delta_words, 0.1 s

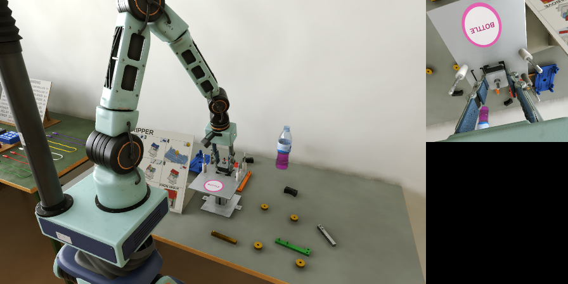R 44 567 915, 10 97 23, -92 0 40, 41. Base. Camera 743, 0 46 89, 100 0 0

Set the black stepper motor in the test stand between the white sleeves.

R left 2 up 1 tipaway 0 close 11 B500500500
